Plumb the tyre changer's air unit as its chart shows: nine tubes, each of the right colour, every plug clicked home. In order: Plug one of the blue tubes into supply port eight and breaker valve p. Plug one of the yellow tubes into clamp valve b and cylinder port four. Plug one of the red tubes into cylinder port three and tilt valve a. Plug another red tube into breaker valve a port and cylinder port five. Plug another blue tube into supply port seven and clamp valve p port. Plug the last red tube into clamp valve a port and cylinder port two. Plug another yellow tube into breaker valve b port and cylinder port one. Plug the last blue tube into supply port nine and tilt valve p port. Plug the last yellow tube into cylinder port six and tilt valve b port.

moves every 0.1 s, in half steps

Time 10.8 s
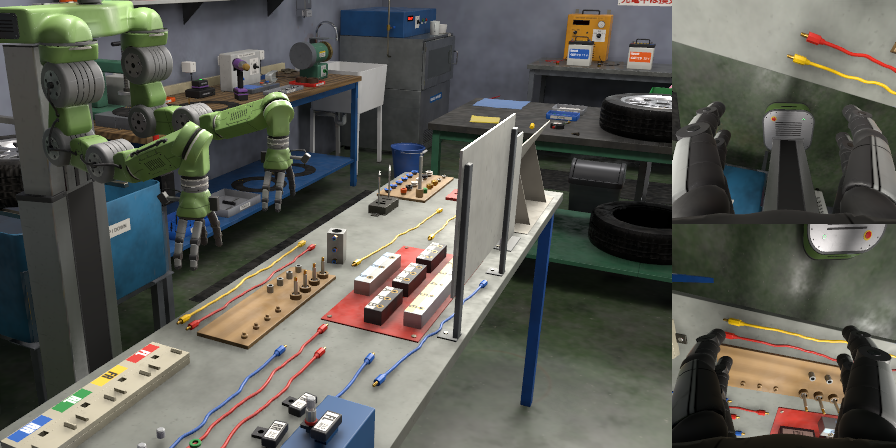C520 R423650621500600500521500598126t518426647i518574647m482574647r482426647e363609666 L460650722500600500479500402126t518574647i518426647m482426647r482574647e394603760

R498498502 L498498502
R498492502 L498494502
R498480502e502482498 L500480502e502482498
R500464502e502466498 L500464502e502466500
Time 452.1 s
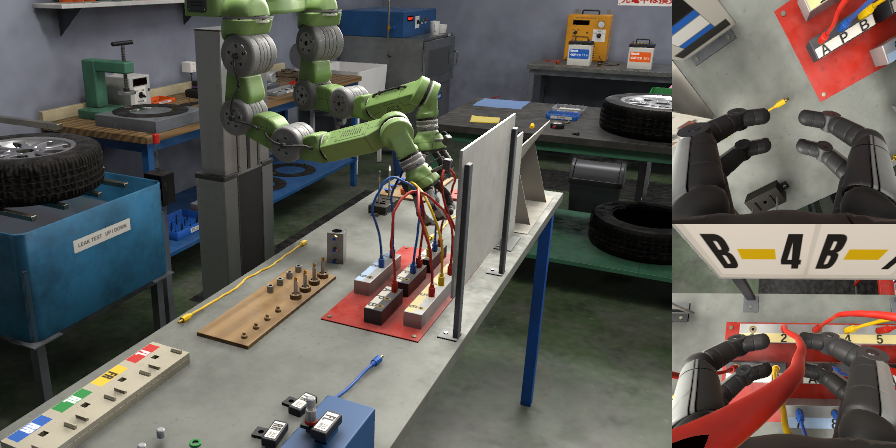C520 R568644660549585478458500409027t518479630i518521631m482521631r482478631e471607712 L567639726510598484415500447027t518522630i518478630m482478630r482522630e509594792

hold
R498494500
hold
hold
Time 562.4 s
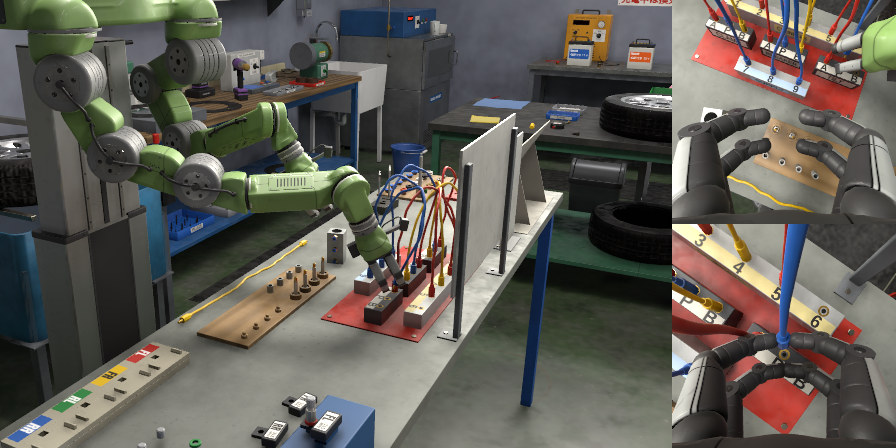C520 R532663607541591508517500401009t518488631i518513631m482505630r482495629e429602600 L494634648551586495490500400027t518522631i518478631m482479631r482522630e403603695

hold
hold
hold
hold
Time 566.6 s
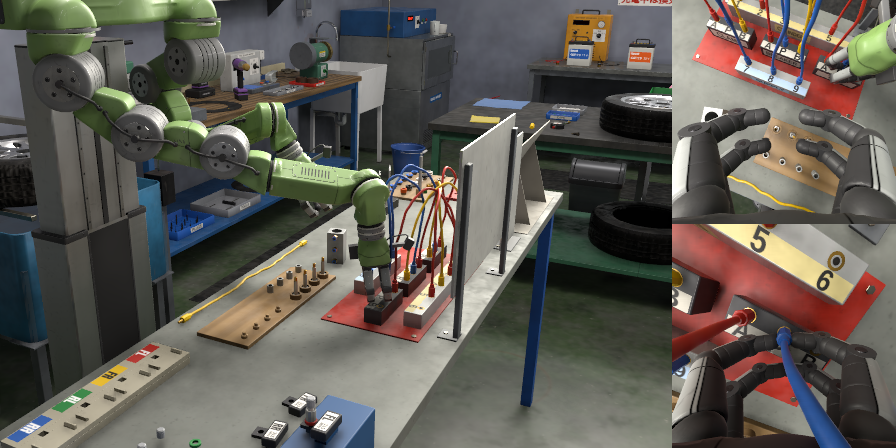C520 R525671607513599500504500400009t518489630i518514630m482505630r482495630e443588602 L494634648551586495490500400027t518522631i518478631m482479631r482522630e403603695

hold
R486520499
R488514499
R490508498
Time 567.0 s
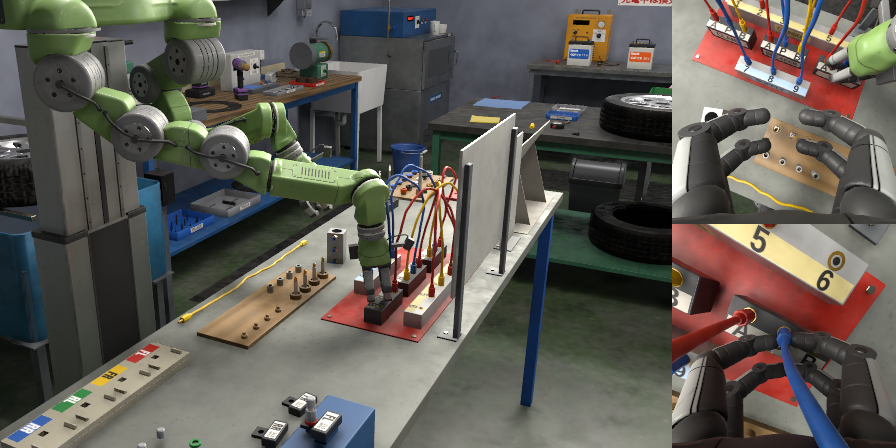C520 R525671607513599500505500400009t518489630i518514630m482505630r482495630e443587603 L494634648551586495490500400027t518522631i518478631m482479631r482522630e403603695

R492504498
R492500498
hold
hold
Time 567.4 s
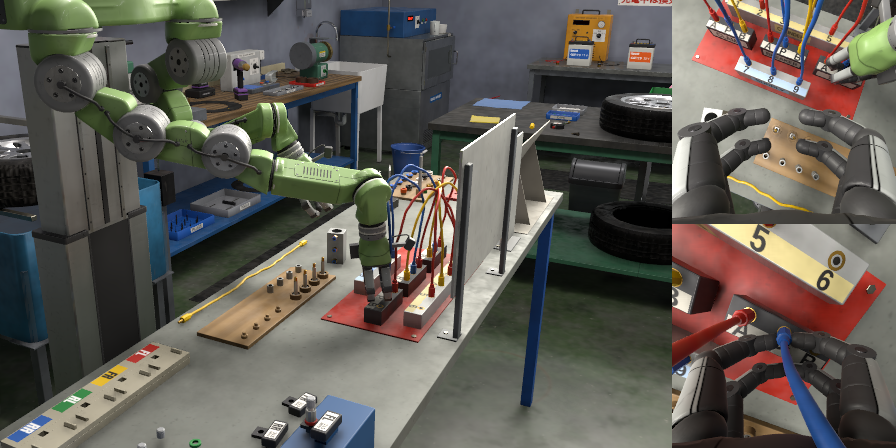C520 R525671607511599500505500400009t518489630i518513631m482505630r482495630e444587603 L495634648551586495490500400027t518522631i518478631m482479631r482522630e403603695

hold
R496498499500500500500
hold
hold
hold
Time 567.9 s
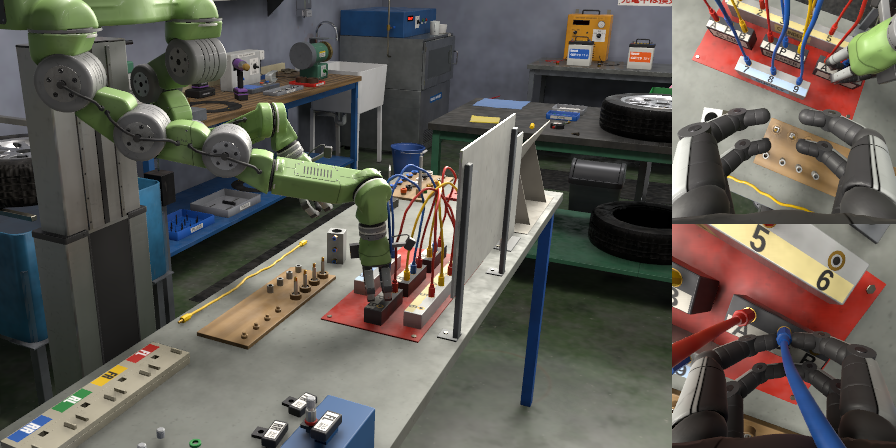C520 R525671607511599500505500400009t518489630i518513631m482505630r482495630e444586603 L494634648551586495490500400027t518522631i518478631m482479631r482522630e402603695

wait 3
Rm500473477r500526477
Rt501516489i500475484m500479483r500521483
R494500499t500506497i500490496m500494495r500506495
Rt500499500i500500501m500503500r500497500
R494502499t500499500i500501500m500505500r500495500
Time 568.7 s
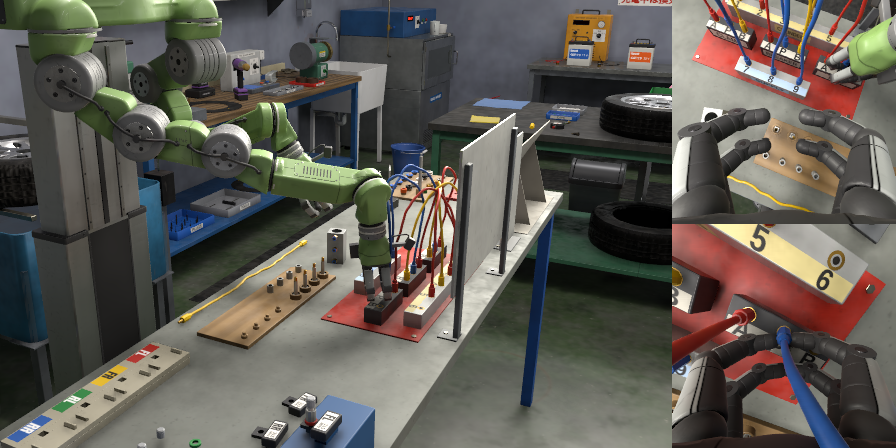C520 R525671607511599500505499400009t518488631i518513631m482506630r482495630e444587603 L494634648551586495490500400027t518522631i518478631m482479631r482522630e402603695

Rt500498500i500502500m500505501r500495501
Rt500497499i500503499m500505500r500495500
Rt500494499i500506499m500507500r500493500
Rt500490500i500511500m500513500r500486500
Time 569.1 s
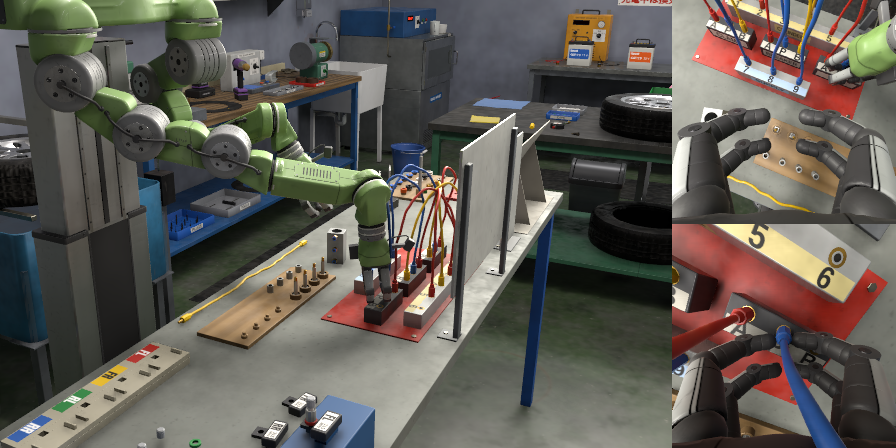C520 R525672607511599500505500400016t518484630i518516631m482512630r482489630e444587603 L495634648551586495490500400027t518522631i518478631m482479631r482522630e402603695

Rt500493500i500508500
Rt500497500i500503500m500508500r500492500
Ri500498500m500503500r500497500
Rt500501501i500498500
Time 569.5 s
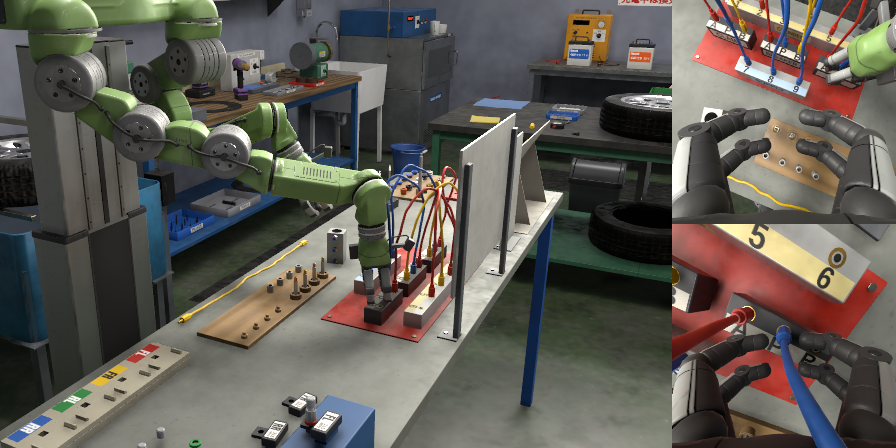C520 R525671607511599500505500400029t518478630i518522631m482523631r482477630e444587603 L494634648551586495490500400027t518522631i518478631m482479631r482522630e402603695

Rm500499500
Rr500501500
R496494501500502500500
R491478504500506498500m500499500e485516501
R485462511500512498500
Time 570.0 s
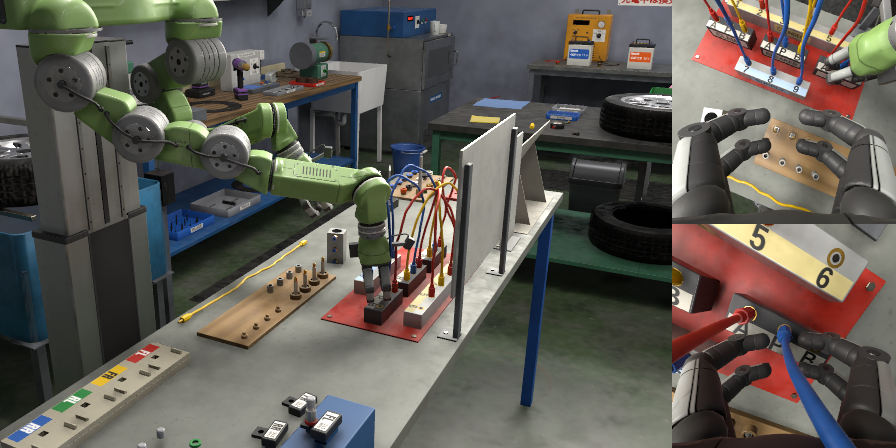C520 R525671607511599500503500400028t518479631i518522631m482522630r482478630e442588603 L495634648551586495490500400027t518522631i518478631m482479631r482522630e402602695

R465460529499520496500
R444466547499524494500
R419476539499522494500
R403482521499518494500
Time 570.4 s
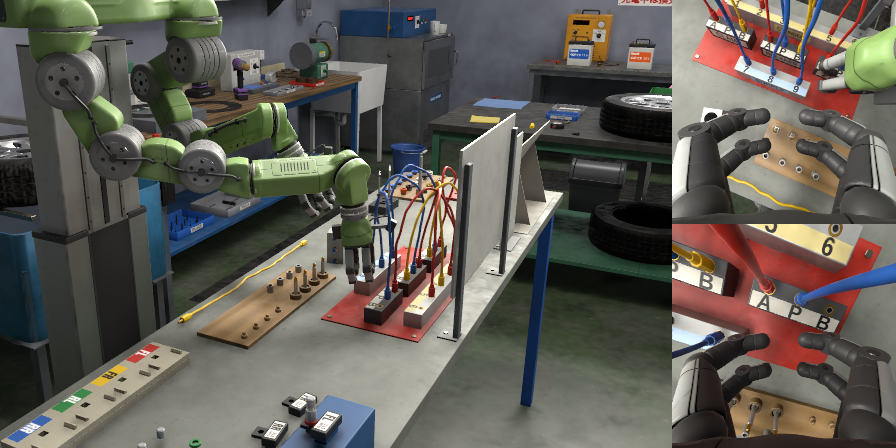C520 R514662614516599498487500401028t518479631i518522631m482522630r482478630e427597606 L495634648551586495490500400027t518522631i518478631m482479631r482522630e402602695

R396490506499514496500
R402492499498510498500
R437494496498506500500
hold
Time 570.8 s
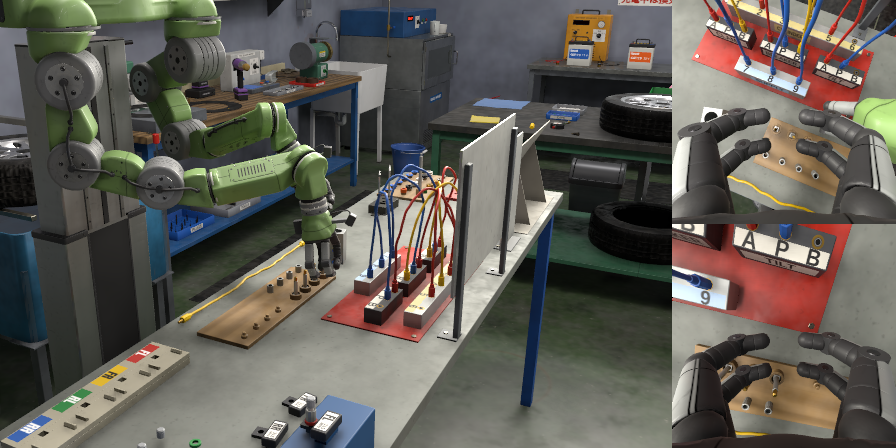C520 R496660615520598496480500402028t518479631i518522631m482522630r482478630e408605605 L494634648551586495490500400027t518522631i518478631m482479631r482522630e402602695

hold
hold
R498500502
hold
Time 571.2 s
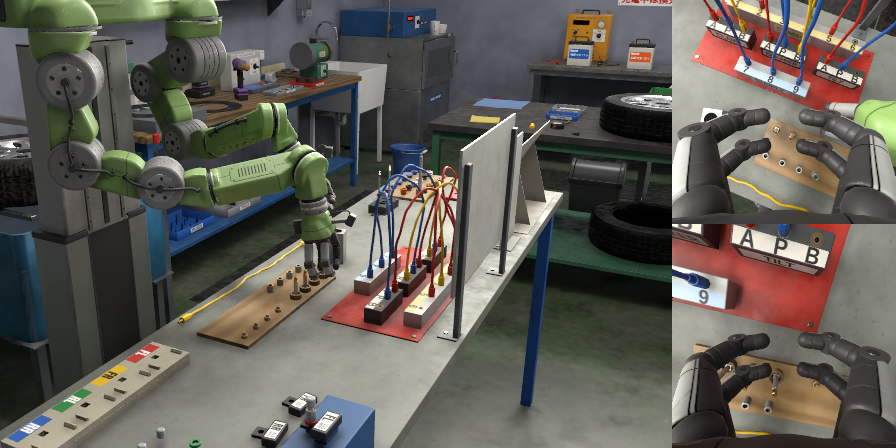C520 R496661615518598495479499402028t518479631i518522631m482522630r482478630e408605605 L495635648551586495490500400027t518522631i518478631m482479631r482522630e403602695

R490498498 L495500497500504502500e505510495
R487498495500498498500 L495506493501510506500
R479496491500494498500 L497514487502518511500
R472494488500492500500 L498522483504526517500
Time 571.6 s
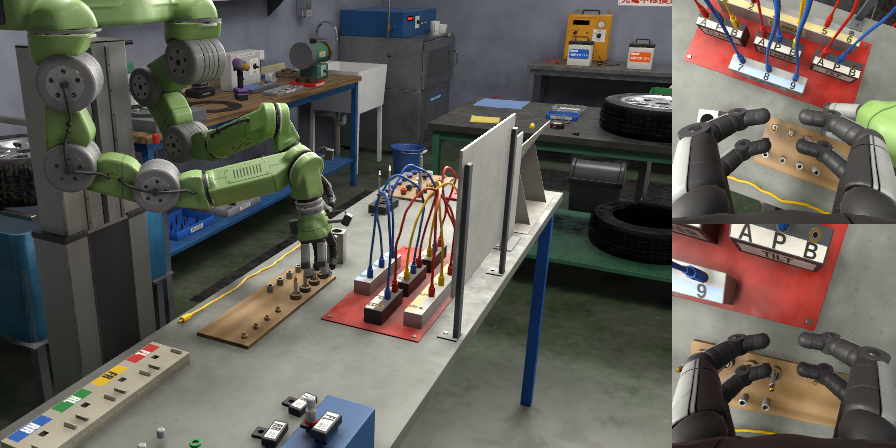C520 R494660614520598496481500402028t518479631i518522631m482522630r482478630e405606604 L494636647547588492483500401027t518522631i518478631m482479631r482522630e404603693

R467496484500490500500 L496526481506532520500
R467494484500490500500 L496526481506534520500
R466494486500490500500 L496524481506532520500
R464496486500490500500 L498524481508532520500
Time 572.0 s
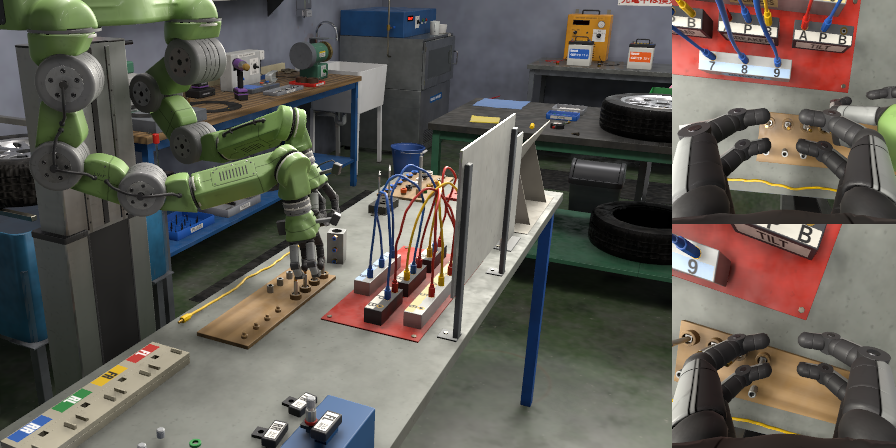C520 R488659611520598497488500401028t518479631i518522631m482522630r482478630e398608602 L494642643533594487463500407027t518522631i518478631m482479631r482522630e410603689

R465496484500492500500 L498524481510532519500
R467494484500492502500 L498522483510534519500
R466494486500490502500 L497522487513534517500
R466496486500490500500 L498520489513532517500
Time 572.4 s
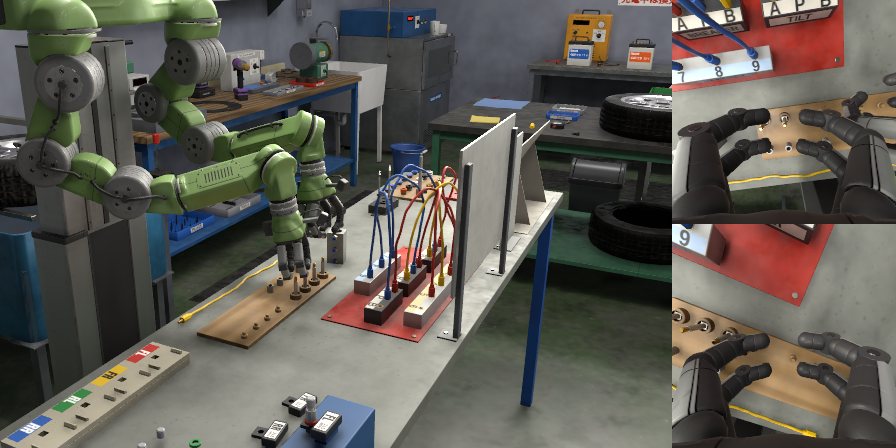C520 R480658608520598499495499400028t518479631i518522631m482522630r482478630e391609601 L493648639514598489439500421027t518522631i518478631m482479631r482522630e419601684

R464496486500490500500 L498520491515532516500
R464494486500490500500 L499518496515532516500
R466494488500492500500 L498516498515532514500
R466496488500492500500 L496514499518532512500
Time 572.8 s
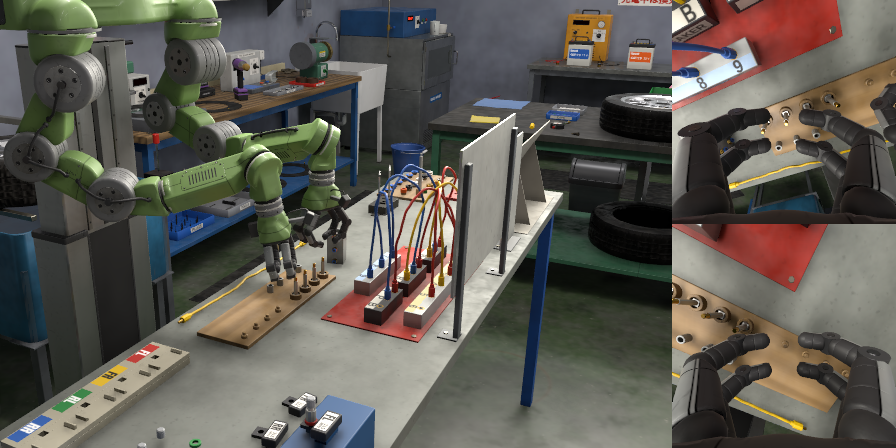C520 R473657605521598500502499400028t518479631i518522631m482522630r482478630e384610600 L493652638502600497424500435027t518522631i518478631m482479631r482522630e427600679

R466496486500490500500 L495512503520530513500
R464496486500490500500 L497512505520530513500
R464494488500490498500 L496510507520532511500
R466494488500490498500 L496508509521532509500
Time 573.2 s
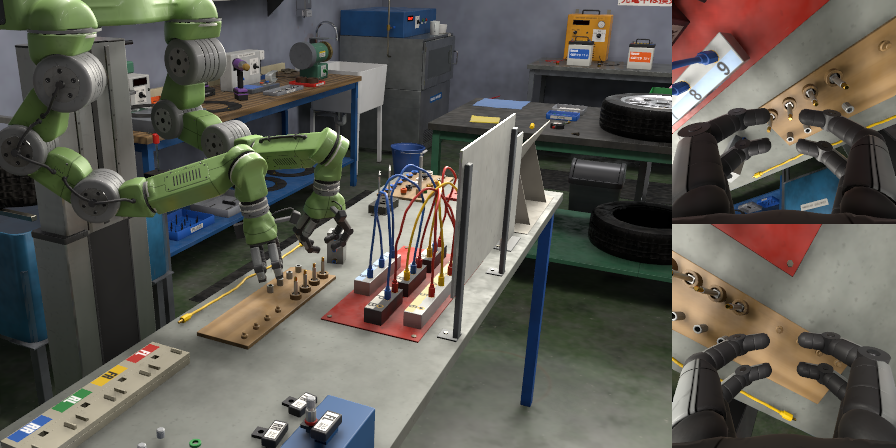C520 R466657602521598501509500400028t518479631i518522631m482522630r482478630e376610599 L492655639494599512411500455027t518522631i518478631m482479631r482522630e433598674

R466496488500490500500 L495506511521530507500
R464496488500492500500 L495506515523530507500
R464496488500492500500 L494506519523530505500
R466496488500490498500 L493504521524532503500
